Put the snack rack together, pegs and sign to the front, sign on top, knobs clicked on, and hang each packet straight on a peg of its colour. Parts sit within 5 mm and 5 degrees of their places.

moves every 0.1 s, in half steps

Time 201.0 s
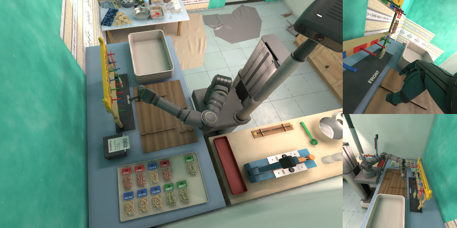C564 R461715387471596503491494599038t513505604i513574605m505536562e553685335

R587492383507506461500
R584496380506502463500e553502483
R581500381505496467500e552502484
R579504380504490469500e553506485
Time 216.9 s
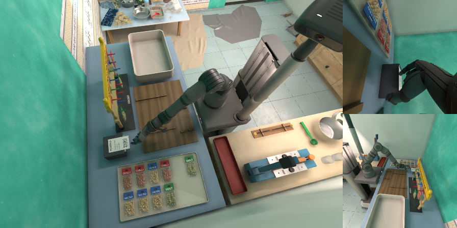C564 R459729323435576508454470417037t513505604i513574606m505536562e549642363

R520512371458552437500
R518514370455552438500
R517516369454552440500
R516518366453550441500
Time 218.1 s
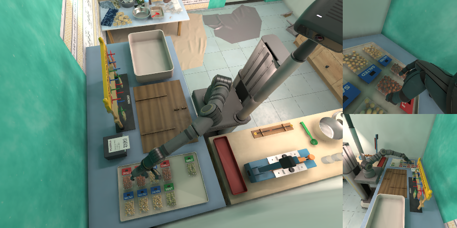C564 R468737274503597474402497480037t513505604i513574606m505536562e554672337

hold
hold
R499508502
R499518502
R499530502499502502500
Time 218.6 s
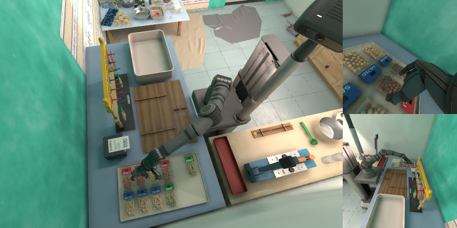C564 R468738273503597474402497480037t513505604i513574606m505536562e553673337

R499536502
R499532502
R499526502
hold
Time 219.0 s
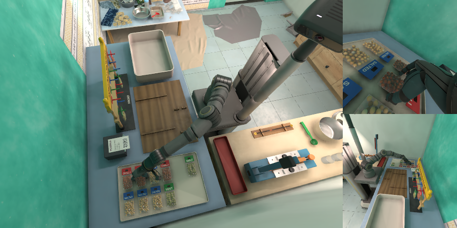C564 R468743273502596474402497481037t513505604i513574606m505536562e553675337

hold
Rt499500500
Rt499503500i500498500
Rt499505500i500496500
hold
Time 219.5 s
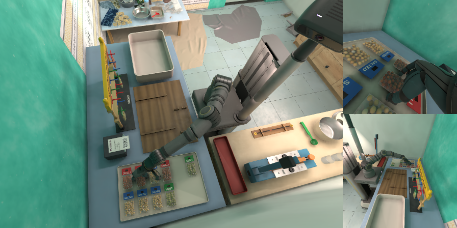C564 R468743273502596473402497481035t513506604i513571606m505536562e553676337

R499504502500500500500t500505500i500496500
Rt500505500i500496500
Rt500505500i500496500
Rt500505500i500495500
Rt500503500i500498499
Rt499504500i500498499m500500499
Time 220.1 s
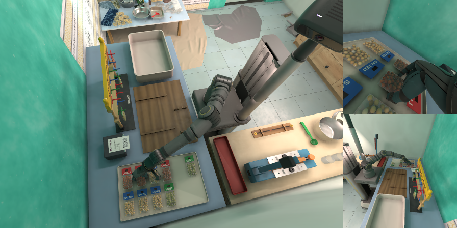C564 R468744273502596473402497481032t513507604i513567605m505536562e553676337

Rt499505500i500497500m500500498
hold
Rm500500498
hold
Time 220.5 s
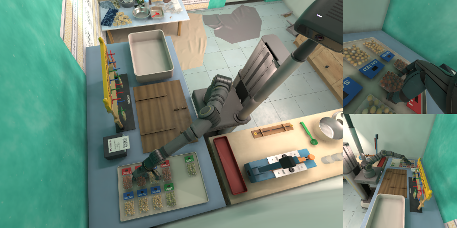C564 R468744273502596473402497481032t513507604i512567606m505536559e553676337

hold
R499486502
R500468507501498503500
R501452530505492511500
R504446561511486520500
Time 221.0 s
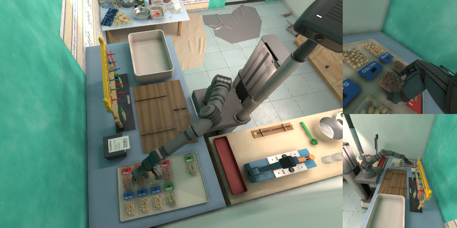C564 R468740274501597474402496480031t512508604i512567606m505536559e554673337

R508454595519478532500
R510466620526472540500
R513476637530466545500
R514480643532464546500
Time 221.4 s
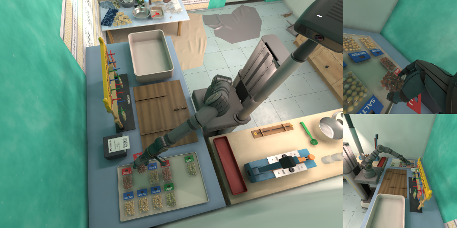C564 R468734291484598484408480466031t512508604i512567606m505536559e558655344

R514480643531464547500
R513478642531464547500
R508480638531462547500
R502482639531462547500t501505500m500501499
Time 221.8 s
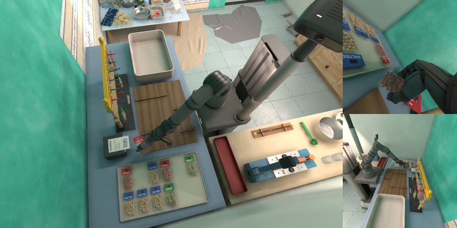C564 R469730315461592495425465444031t512508604i512567606m505536559e554641362

R493486638532460546500
R488490639530460545500
R480492636531460543500
R474494637532458541500
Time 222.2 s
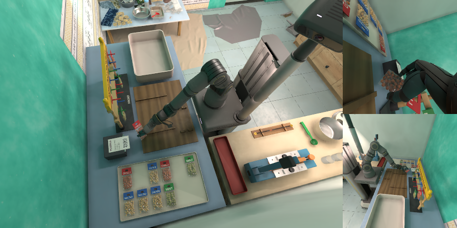C564 R466728337439579499450460424031t513508604i512567606m505537558e551637372

R466496636532458541500
R461498636532456541500
R454500636535456541500
R449502635535456541500
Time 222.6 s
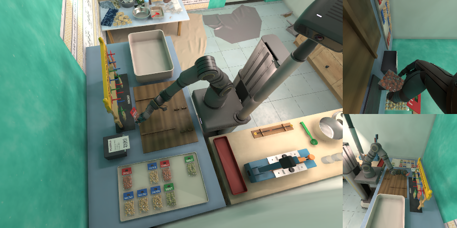C564 R459726359422563495479466408031t513508604i512567606m505537558e543639378

R446504637535456541500e425554529
R444504636535456541500
R443504633535458538500
R447502624533460537500
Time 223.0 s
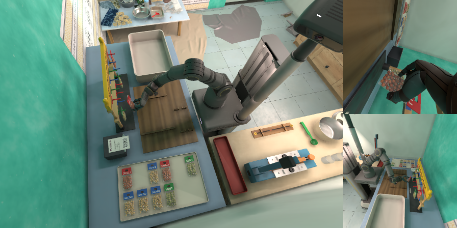C564 R450726380412545485508484402031t513508604i512567606m505537558e531649384

R459502600526468530500
R471502572519478522500
R485500540511488512500
R491500520
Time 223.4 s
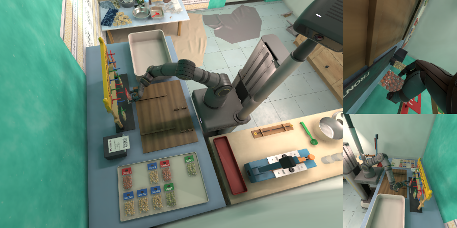C564 R444726393409535477524498403031t513508604i512567606m505537558e524657390

hold
hold
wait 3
R501498498
hold
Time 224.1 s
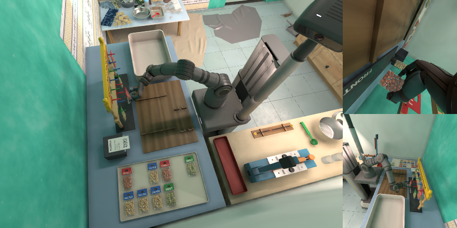C564 R443726394409535476525499403031t513508604i512567606m505537558e523657391

hold
hold
R497500498499498502500
R492500497
R483498496498498503500
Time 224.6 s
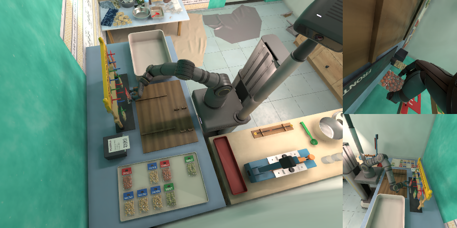C564 R443726394409534476525499403031t513508604i512567606m505537558e523658391

R477498494
R470498494500498500500
R467498492502498497500
R470500494503500492500
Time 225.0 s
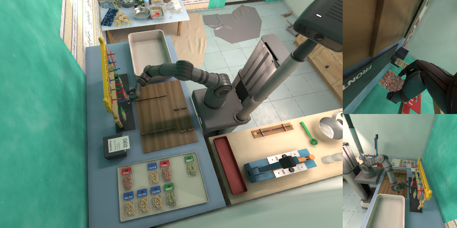C564 R439726392409534475526499404031t513508604i512567606m505537558e522660391

R476500496503500488500
R485502497503500485500
R489500498t500503500
R494500498503500492500t500501500i500499500
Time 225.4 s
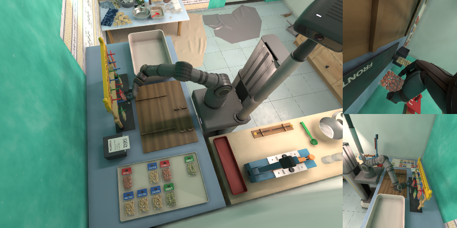C564 R436727392412540475527499404031t513508604i512567606m505537558e521661391

Rt500499500i500501500
R500500500501500498500t500499500i500502500
Rt500498500i500502500
Rt500497500i500503500
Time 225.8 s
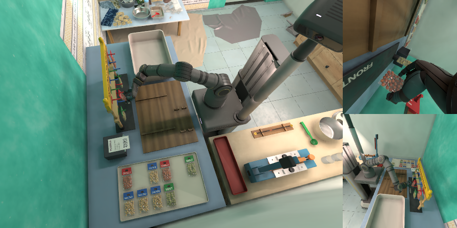C564 R436727392413542476527499404034t513507604i512569606m505537558e521661391

Rt500495500i500506500m500500501
Rt500498500i500505500m500500502
Rm500500503
hold
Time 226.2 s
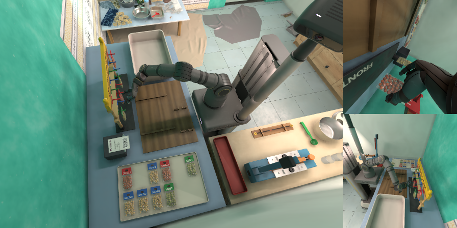C564 R436727392413542476527499404040t513504604i512575606m505537560e521661391

Rm500500502
hold
hold
hold
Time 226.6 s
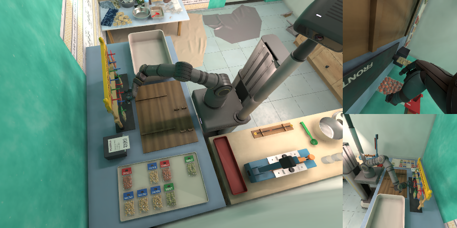C564 R436727392413542476527499404040t513504604i512575606m505537562e521661391

hold
hold
hold
hold
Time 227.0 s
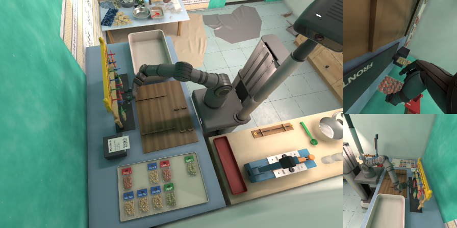C564 R436727392413542475527499404040t513504604i512575606m505537562e521661391

hold
hold
hold
hold
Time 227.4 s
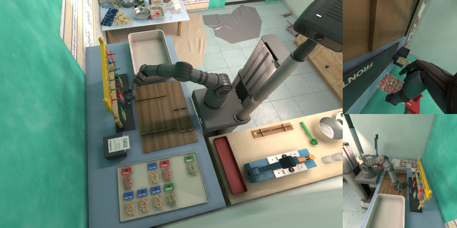C564 R436727392413542475527499404040t513504604i512575606m505537562e521661391

hold
R509494504
R522488503498500499500
R541484496496504495500
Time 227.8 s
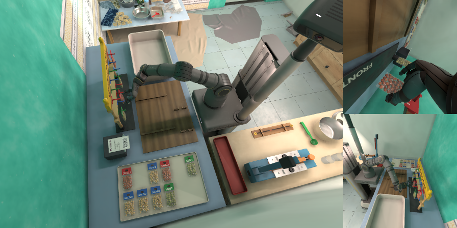C564 R437726392413542475526499404040t513504604i512575606m505537562e522660391

R556482482492508490500t500501500i501499500
R563488451486518478500t500504500
R565496418479526467500i500498500m500500498
R564504391473532458500t500501500i500501500m500500501e562438448
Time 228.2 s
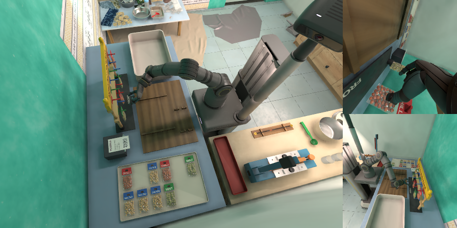C564 R446724386415548480518490402036t513506604i513574606m505537561e528651386

R565510380471534454500t500499500i500500499e565442450
R564510377469536453500t500498500e566448456
R563510376469536450500
R563510376469536450500
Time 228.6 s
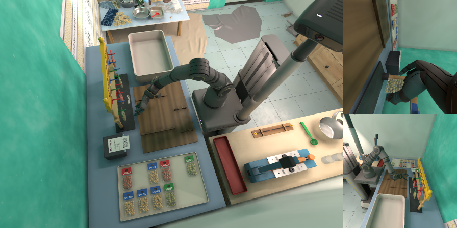C564 R457726367427566486494473404037t513505604i513574605m505537563e539642379

R562510377470536451500
R560512379469536453500
R560512379469536453500i500500501
R562512380469536453500
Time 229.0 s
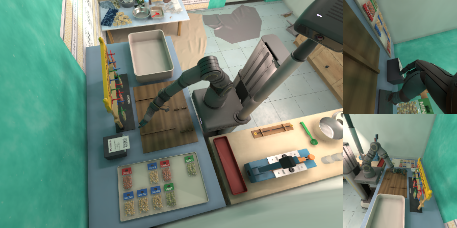C564 R467729347444582487466463414038t513505604i513574605m505537563e548637376

R562512380469536453500
R562512380469536453500
R560512379469536453500
R559512381469536453500
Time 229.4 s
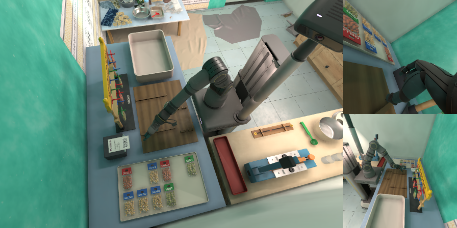C564 R478731328464591481440462430038t513505604i513574606m505537563e553636372

R559512381469536453500
R561514382469536453500
R562514380469536453500e521516451
R562514380469536453500e523520448
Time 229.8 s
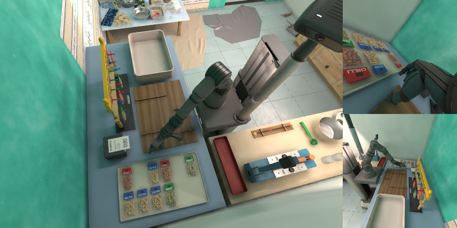C564 R488734308484594471418471450038t513505604i513574606m505537563e556637366

R560514383469536453500e523522445
R558514387471536454500
R555512395472532456500
R545510417478526465500
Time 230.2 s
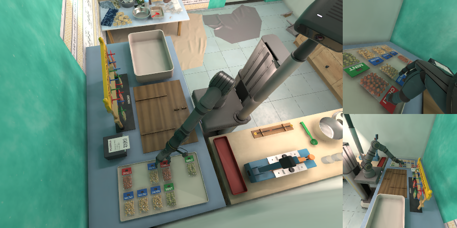C564 R499736289501590457405488471038t513505604i513574606m505537563e560641357

R530506441482518476500
R517504468490510486500
R508500484
hold
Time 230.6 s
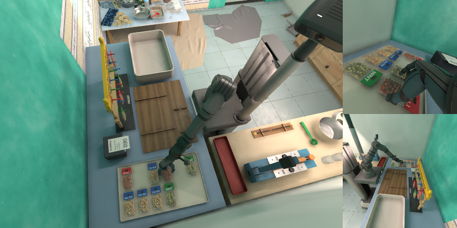C564 R503737281508587450402497480038t513505604i513574606m505537563e561643354

hold
hold
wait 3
R497498505
hold
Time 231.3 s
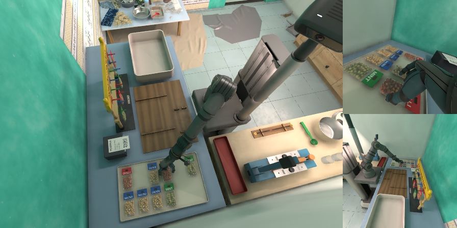C564 R503737281508586450402497480038t513505604i513574606m505537563e561643354

hold
hold
hold
R499510502500502500500
R499520502
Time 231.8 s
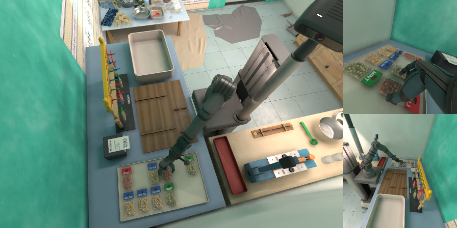C564 R503737281507586450402497480038t513505604i513574606m505537563e561643354

R497532501
R497534501500502500500
R497532501
R500524500
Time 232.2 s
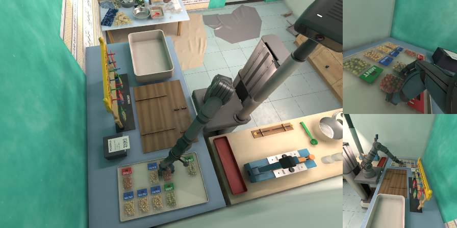C564 R503743281507587450402497481038t513505604i513574606m505537563e560646351

hold
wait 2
Rt499503500i500499499
Rt499505500i500497499
Ri500496500
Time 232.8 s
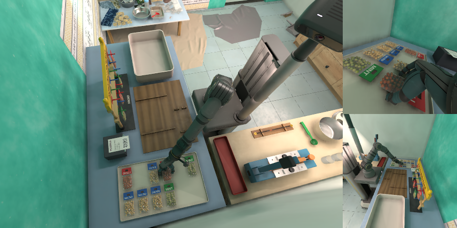C564 R503744281507586450402497481037t514505604i513572605m505537563e559647351

Rt499505500i500494500
Rt499505500i500494500
Rt499505500i500495500
Rt499502500i500499500
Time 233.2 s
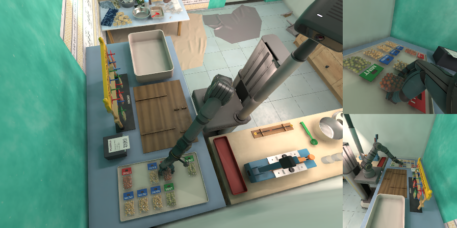C564 R503744281507586450402497481033t514507604i513567605m505537563e559647351

Rt499504500i500497500m500500498
Rm500500497
hold
Rt498505500m500500498
Rm500500498
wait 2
R499486502
R497470505
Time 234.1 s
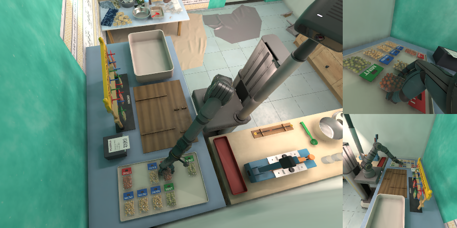C564 R503744281507587450402497481032t514507604i513567605m505537558e559647351

R489452524503494507500
R478444550508486513500
R462448581514476522500t501504500i500496500
R452456603520470528500
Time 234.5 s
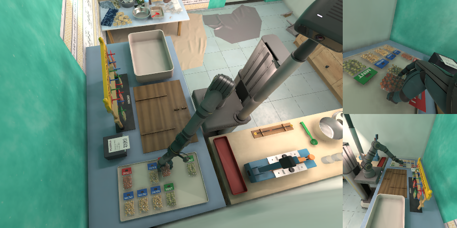C564 R500736287505589454403492475032t512508604i513567605m505537558e559641357

R446464615524466533500
R445466620524464536500
R446468623524464536500
R445468624522464535500
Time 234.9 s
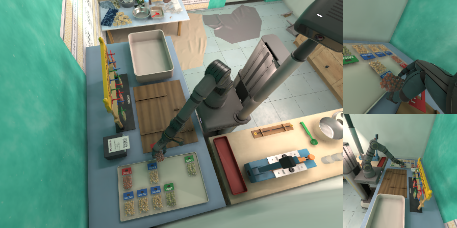C564 R491730306495594466413479456032t513508604i512567605m505537558e555635371

R445470624522464535500
R446474623524464536500
R446478623524462536500e498490552
R445480624525462534500
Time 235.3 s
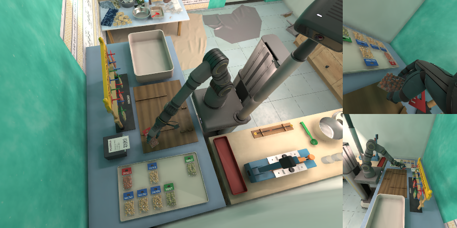C564 R481726326482595475429470437032t513508604i512567605m505537558e553632382

R445484624525462534500
R446486625525464534500
R446490625524464536500
R445492627524464536500
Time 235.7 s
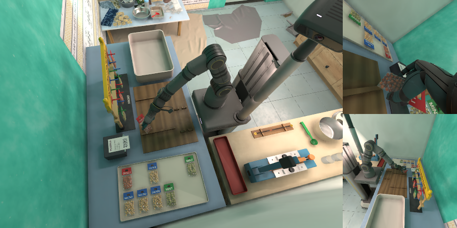C564 R472723346467593483450467420032t513508604i512567605m505537558e552632388

R443496626524462536500
R445500627525464534500
R445504627525464534500
R445506627524464536500t501504500
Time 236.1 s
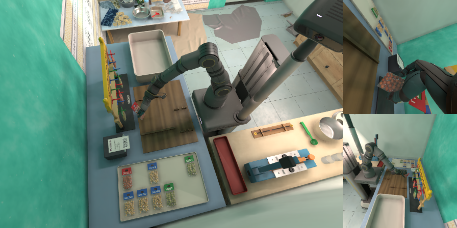C564 R462723366452587487474471408032t513508604i512567605m505537558e546635393

R445508627524464536500
R444510629524464536500
R444510629524464536500
R444512629524464536500
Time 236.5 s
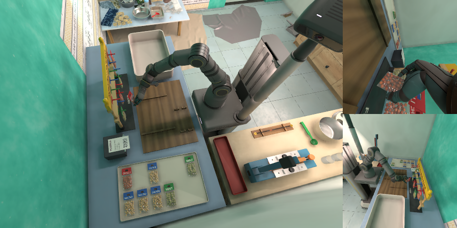C564 R453724386439578486499481402032t514508604i512567605m505537558e537642399

R445512624524464536500
R450510616522466532500
R460508591518474527500
R472506566512482518500
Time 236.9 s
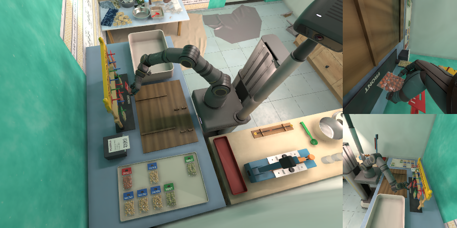C564 R444725405428567482520495402032t514508604i512567605m505537558e528652407

R482502536507490512500
R492500519
hold
hold
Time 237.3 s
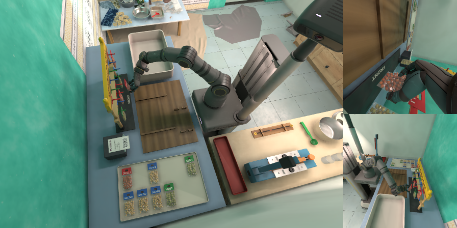C564 R442726410426564481524499403032t514508604i512567605m505537558e527655409

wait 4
R499500497
hold
hold
hold
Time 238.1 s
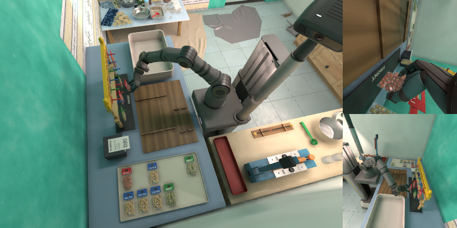C564 R442726409426564481524499403032t514508604i512567605m505537558e527655409

hold
R498500499
R494500498500498500500
R488498497501496503500
R482498495
R474498492
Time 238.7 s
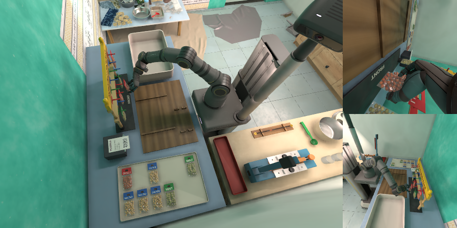C564 R440726409426564480526499403032t514508604i512567605m505537558e526656409

R468498490500498500500
R465498491502498494500
R468500493502500489500
R475502495503500488500
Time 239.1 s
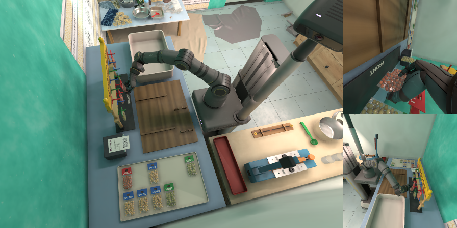C564 R435726407427565479527500404032t514508604i512567605m505537558e523660409

R483502496502500489500t500503500i500497500
Rt500501500i500499500
R496500499t500499500i500501500
Rt500498500i500501500
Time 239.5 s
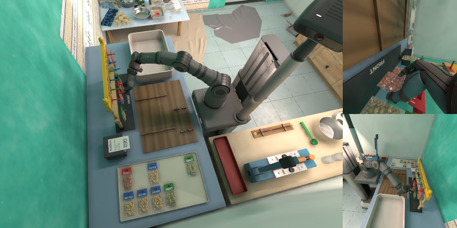C564 R433726407430569480527499404033t514507604i512568606m505537558e522663409

Rt500498500i500502500
Rt500497500i500503500
Rt500498500i500505500m500500501
Rt499500500m500500503
